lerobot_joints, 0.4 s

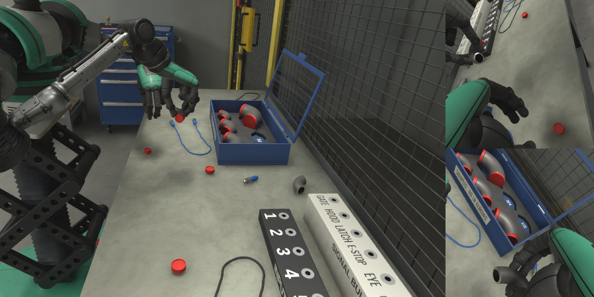R joints 46 64 -20 124 75 -82 15, 463 -229 182, 1 1 -100, 88 48 1, 14, tips 15 31 124, 23 60 125, 7 60 125, -10 43 56, -22 42 51. L joints 79 25 -72 120 64 -74 26, 372 -95 128, 1 1 -100, -43 90 1, 31, tips 15 -24 124, 24 -70 125, 6 -70 125, -10 -40 66, -21 -39 59. Torso joints 241. Base. Camera 483 -994 462, 11 89 -45, 99 -10 5
{"right_j1.pos": 46.1, "right_j2.pos": 64.2, "right_j3.pos": -19.8, "right_j4.pos": 123.9, "right_j5.pos": 74.6, "right_j6.pos": -82.3, "right_j7.pos": 14.8, "right_grip.pos": 14, "right_thumb_x.pos": 15.5, "right_thumb_y.pos": 31.2, "right_thumb_z.pos": 124.2, "right_index_x.pos": 23.2, "right_index_y.pos": 59.9, "right_index_z.pos": 125.5, "right_middle_x.pos": 6.6, "right_middle_y.pos": 59.7, "right_middle_z.pos": 125.2, "right_ring_x.pos": -9.7, "right_ring_y.pos": 42.8, "right_ring_z.pos": 56.1, "right_little_x.pos": -21.7, "right_little_y.pos": 42.0, "right_little_z.pos": 50.6, "left_j1.pos": 79.3, "left_j2.pos": 25.0, "left_j3.pos": -71.5, "left_j4.pos": 119.6, "left_j5.pos": 64.1, "left_j6.pos": -74.2, "left_j7.pos": 25.9, "left_grip.pos": 32, "left_thumb_x.pos": 15.2, "left_thumb_y.pos": -24.0, "left_thumb_z.pos": 124.3, "left_index_x.pos": 24.0, "left_index_y.pos": -69.9, "left_index_z.pos": 125.5, "left_middle_x.pos": 6.1, "left_middle_y.pos": -70.0, "left_middle_z.pos": 125.3, "left_ring_x.pos": -9.6, "left_ring_y.pos": -40.2, "left_ring_z.pos": 65.8, "left_little_x.pos": -21.1, "left_little_y.pos": -38.7, "left_little_z.pos": 59.3, "t1.pos": 241.3, "forward.pos": 0.0, "left.pos": 0.0, "turn_left.pos": 0.0}

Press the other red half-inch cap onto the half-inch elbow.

{"right_j1.pos": 50.2, "right_j2.pos": 62.9, "right_j3.pos": -21.9, "right_j4.pos": 125.9, "right_j5.pos": 69.3, "right_j6.pos": -87.6, "right_j7.pos": 26.4, "right_grip.pos": 1, "right_thumb_x.pos": 18.4, "right_thumb_y.pos": 59.1, "right_thumb_z.pos": 113.3, "right_index_x.pos": 21.0, "right_index_y.pos": 46.0, "right_index_z.pos": 120.4, "right_middle_x.pos": 5.5, "right_middle_y.pos": 45.7, "right_middle_z.pos": 118.3, "right_ring_x.pos": -10.0, "right_ring_y.pos": 42.5, "right_ring_z.pos": 56.0, "right_little_x.pos": -21.0, "right_little_y.pos": 41.2, "right_little_z.pos": 51.2, "left_j1.pos": 79.9, "left_j2.pos": 20.8, "left_j3.pos": -73.9, "left_j4.pos": 116.9, "left_j5.pos": 64.0, "left_j6.pos": -72.1, "left_j7.pos": 24.1, "left_grip.pos": 33, "left_thumb_x.pos": 15.3, "left_thumb_y.pos": -23.6, "left_thumb_z.pos": 124.7, "left_index_x.pos": 23.9, "left_index_y.pos": -70.0, "left_index_z.pos": 125.5, "left_middle_x.pos": 6.0, "left_middle_y.pos": -69.4, "left_middle_z.pos": 125.1, "left_ring_x.pos": -9.6, "left_ring_y.pos": -40.4, "left_ring_z.pos": 65.8, "left_little_x.pos": -21.0, "left_little_y.pos": -38.6, "left_little_z.pos": 59.3, "t1.pos": 241.0, "forward.pos": 0.0, "left.pos": 0.1, "turn_left.pos": 0.0}
